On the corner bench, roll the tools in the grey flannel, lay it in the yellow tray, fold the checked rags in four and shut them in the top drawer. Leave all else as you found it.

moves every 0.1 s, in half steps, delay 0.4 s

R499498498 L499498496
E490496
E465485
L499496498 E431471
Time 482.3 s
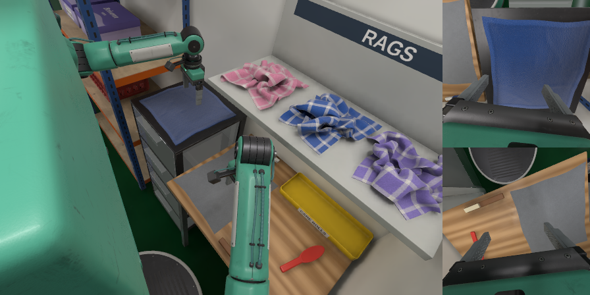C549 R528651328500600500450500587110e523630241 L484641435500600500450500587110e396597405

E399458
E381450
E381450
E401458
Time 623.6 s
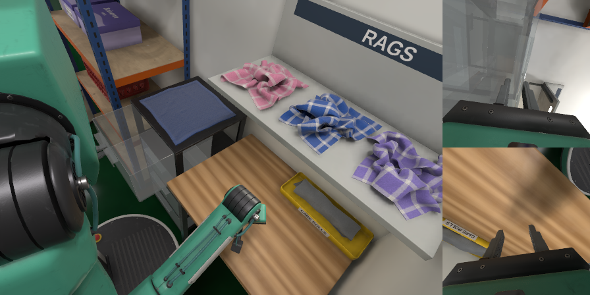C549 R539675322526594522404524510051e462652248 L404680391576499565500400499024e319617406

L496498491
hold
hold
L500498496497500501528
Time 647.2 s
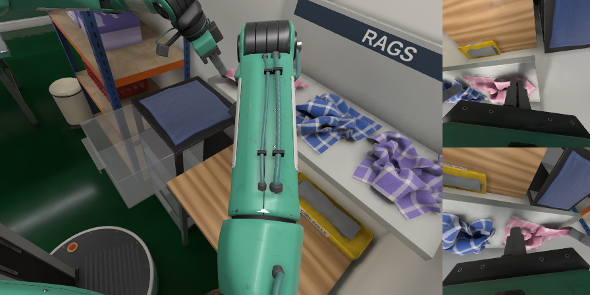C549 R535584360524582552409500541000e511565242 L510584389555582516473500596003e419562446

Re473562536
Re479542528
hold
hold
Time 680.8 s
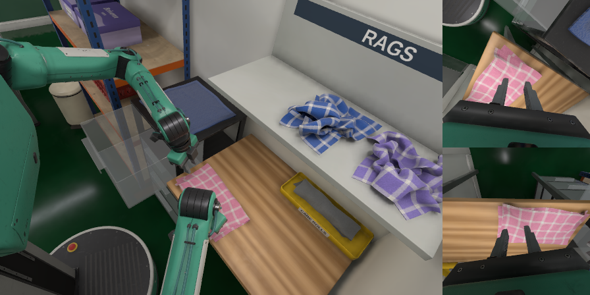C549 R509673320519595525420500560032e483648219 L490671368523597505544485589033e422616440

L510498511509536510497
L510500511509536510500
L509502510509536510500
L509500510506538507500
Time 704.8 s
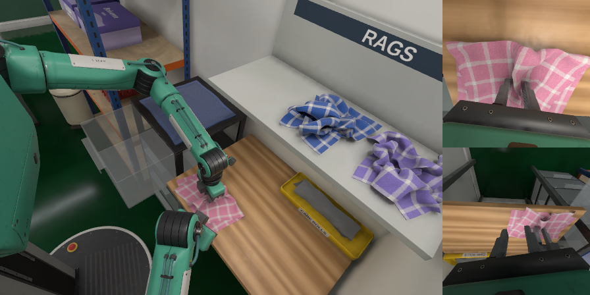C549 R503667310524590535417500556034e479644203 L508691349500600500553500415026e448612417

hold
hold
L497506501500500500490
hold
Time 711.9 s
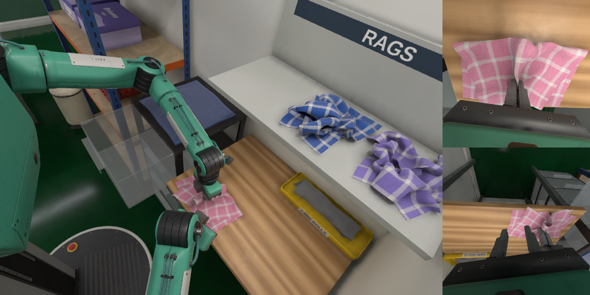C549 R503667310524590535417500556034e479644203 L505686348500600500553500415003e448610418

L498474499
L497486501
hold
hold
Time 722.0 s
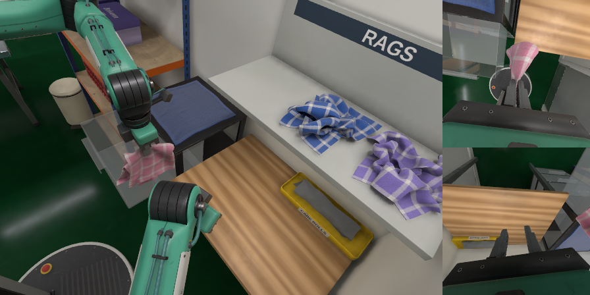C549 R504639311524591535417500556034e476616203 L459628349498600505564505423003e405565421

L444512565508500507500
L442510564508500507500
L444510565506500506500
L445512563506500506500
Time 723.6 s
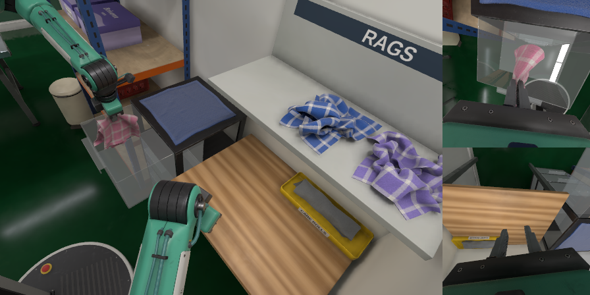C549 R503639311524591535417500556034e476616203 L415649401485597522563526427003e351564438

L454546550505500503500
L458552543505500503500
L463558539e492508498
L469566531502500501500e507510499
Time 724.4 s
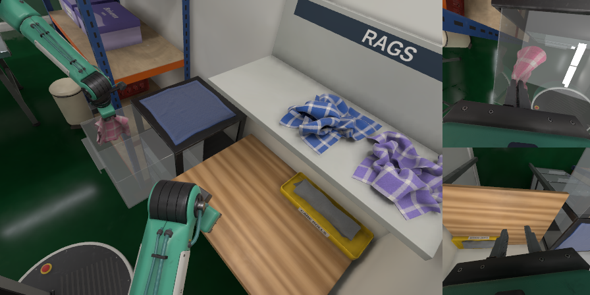C549 R503639311524591535417500556034e476616203 L398669421480594528561534429003e337567437

hold
hold
hold
hold
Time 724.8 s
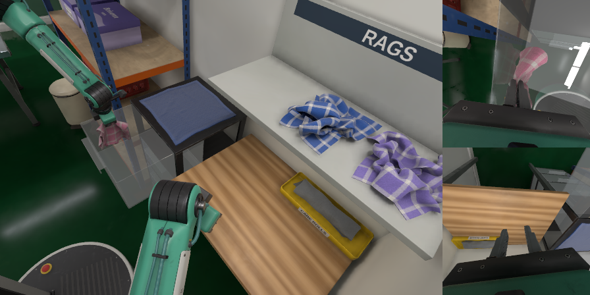C549 R504639311524591535417500556034e476616203 L393683427480594528561534429003e339570437

hold
L500496496
hold
hold
L499498497
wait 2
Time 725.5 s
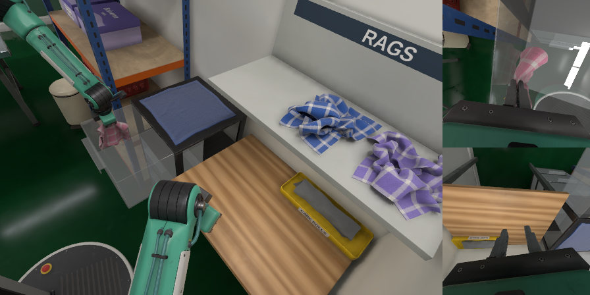C549 R503639311524591535417500556034e476616203 L393684427480594528561534429003e339570437

L500508496
L504520493
L506530489
L509532487
L512532482502500501500
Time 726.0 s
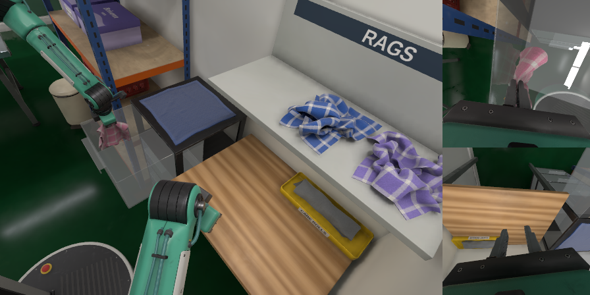C549 R503639311524591535417500556034e476616203 L393684427480594528561534429003e339570437

L516530479504500502500
L517528477504500502500
L518528476504500502500
L519528474504500502500
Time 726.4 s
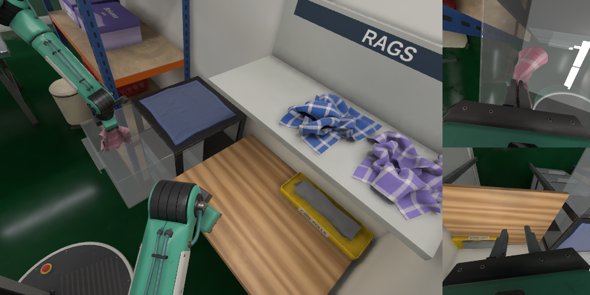C549 R504639311524591535417500556034e476616203 L395690425480594528561534429003e344574436

L522526473
L521524475502500501500
L520524472502500501500
L522524473
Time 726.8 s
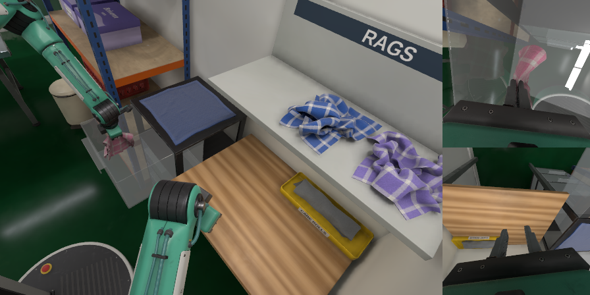C549 R504639311524591535417500556034e476616203 L398696422479593530561536429003e351580435

L522524473502500501500
L522526473
L521526470502500501500
L522524473502500501500e542524482
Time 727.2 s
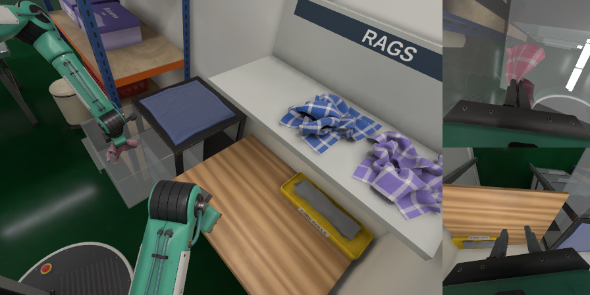C549 R504639311524591535417500556034e476616203 L403702416478592531561538430003e359585433

L520524472
L522524473502500501500
L520524472
L522524473502500501500
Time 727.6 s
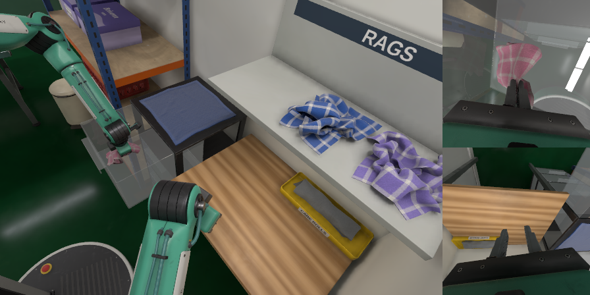C549 R504639311524591535417500556034e476616203 L407708410477592532560539430003e366591429

L521524475
L516520479
L510512485
L505504491
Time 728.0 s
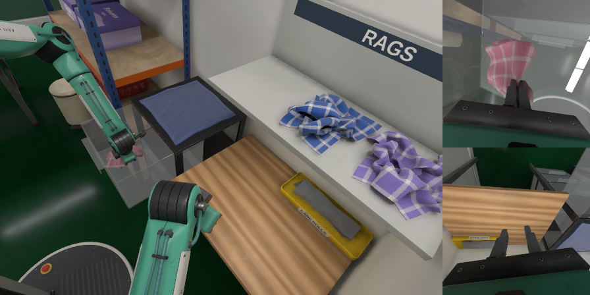C549 R504639311524591535417500556034e476616203 L412714405476592533560540431003e373596425

hold
hold
hold
hold
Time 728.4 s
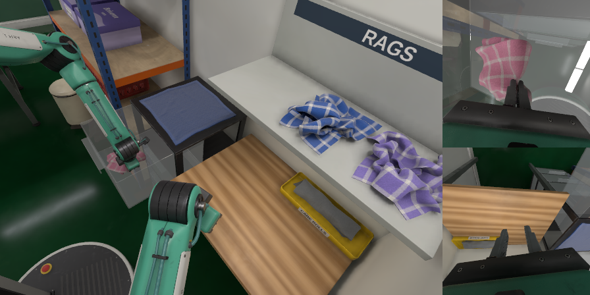C549 R504639311524591535417500556034e476616203 L416718401476591533560541431003e378601422

L497500501
hold
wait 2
L505510496
L510520494
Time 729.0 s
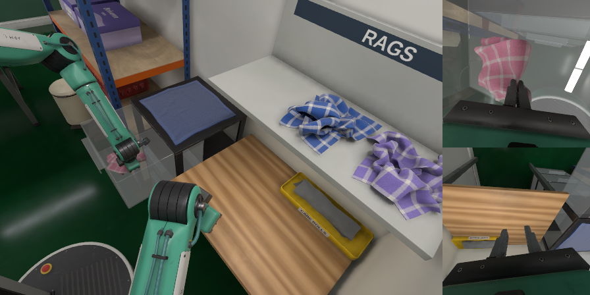C549 R504639311524591535417500556034e476616203 L416718400476591533560541431003e378601421

L511520492
L507514492500500500515
L503506495
L503500495500502500531
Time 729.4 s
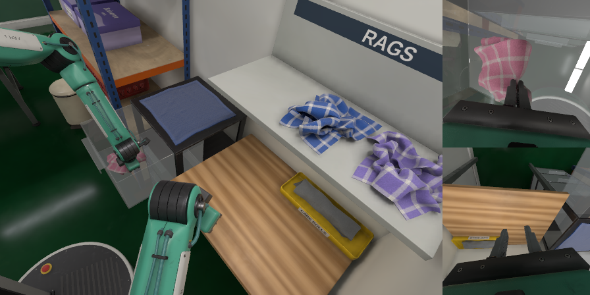C549 R503639311524591535417500556034e476616203 L416719400476591533560541431003e378601421

L504494493
L505488491501500498500
L505476491499500497500
L504462493496500495504
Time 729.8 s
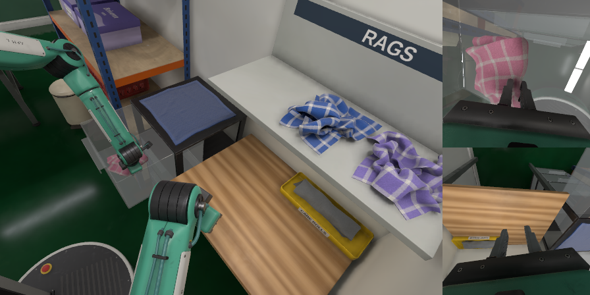C549 R504639311524591535417500556034e476616203 L418723399476591533560541431018e380604418

L500448496492500493500
L496438498490500492500
L489436503487500491500
L482440508486498488500e447448539
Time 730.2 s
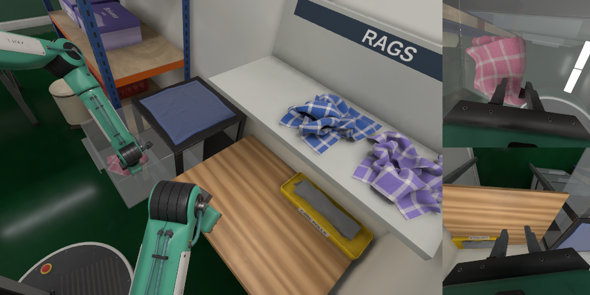C549 R504639311524591535417500556034e476616203 L419720398477592533560540431036e380603419

L473442515484498487500
L472444519483500486500
L470444522483500486500
L472446521483500486500
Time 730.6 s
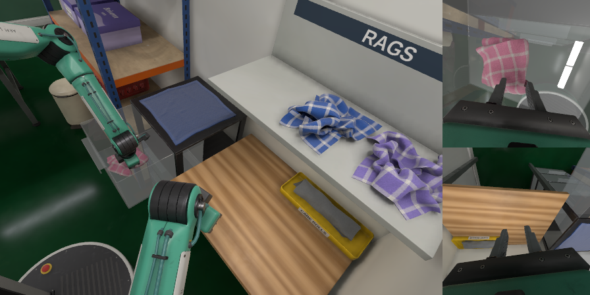C549 R504639311524591535417500556034e476616203 L418709398482595526562532428040e373595426

L478454515486500488500
L484468509490500492500
L491484504
L497494501498500499500
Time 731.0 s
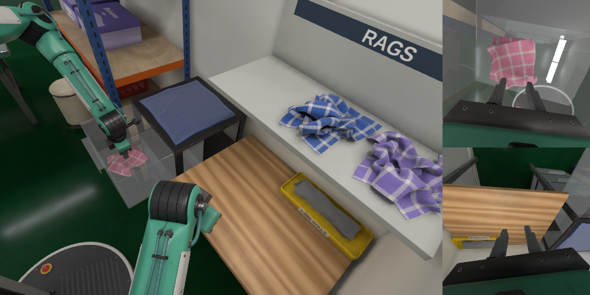C549 R504639311524591535417500556034e476616203 L413697401492599515564517425040e358584433

hold
hold
hold
hold
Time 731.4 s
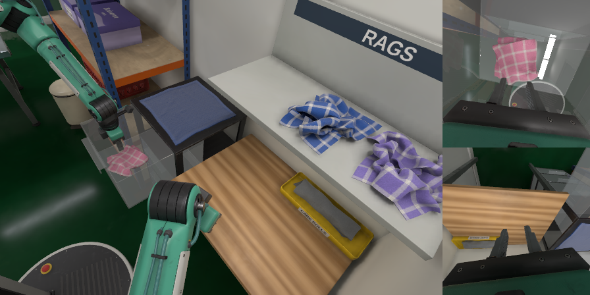C549 R503639311524591535417500556034e476616203 L410690404498600508565507424040e347577436

L499498497
hold
L499498497
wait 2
L503476495499492497500
L508450490499484497497
L512426486497476496500
L515414481496472495500
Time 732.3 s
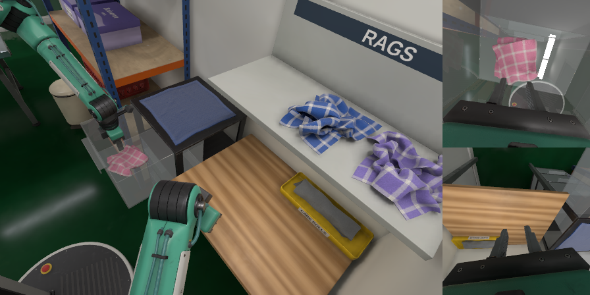C549 R504639311524591535417500556034e476616203 L410690404498600507565507424040e347577436

L518408480494470494500
L520408479496468495497
L526412478496468495500e500472504
R501496498 L533420473497468494500
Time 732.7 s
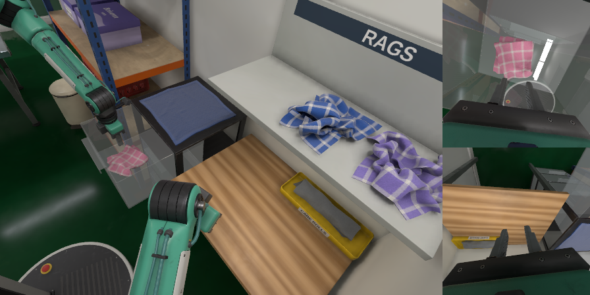C549 R503639311524591535417500556034e476616203 L411679402500600506574504433037e344574436

R507486499 L545428468499468493500
R514472499 L551432464501466494500
R522458498 L557434463501466494500
R526450498 L558436461499466493500
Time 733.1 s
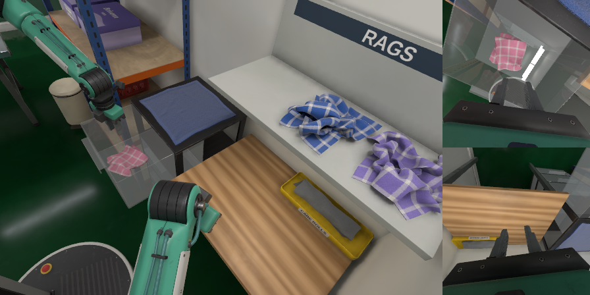C549 R503639311524591535417500556034e476616203 L416661398503600503588499452034e340568437

R529446497501500498500 L558438461499466493500
R529444497 L555438462501466494500
R529444497503502499500 L556436460502466492500
R528444499 L558436461502466492500e572488494
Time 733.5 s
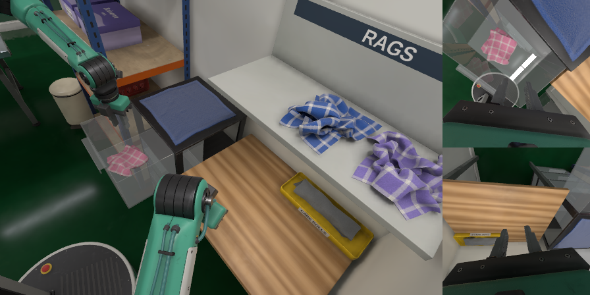C549 R507633311524591535417500556034e479614204 L427647391507600504596494474034e347567438

R528446499 L557436463501466494500
R528446499 L557438463499466493500
R530444498501500498500 L557438463500466491500
R529444497 L555436462502468492497
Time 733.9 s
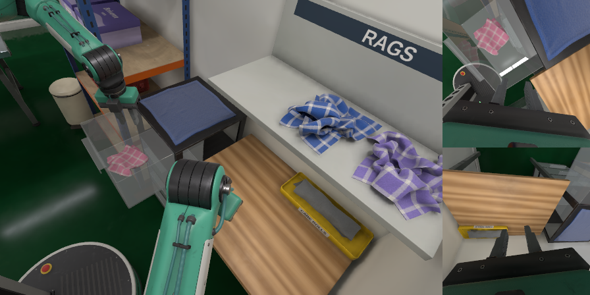C549 R513623311524590536418500557034e483609207 L438636384510599506599490496034e360566437

R528444499 L556438464501468494500
R528444499501500498497 L556442464499466493500
R530444500 L556446469496466491500
R528446499 L557452472493468492500e556480476
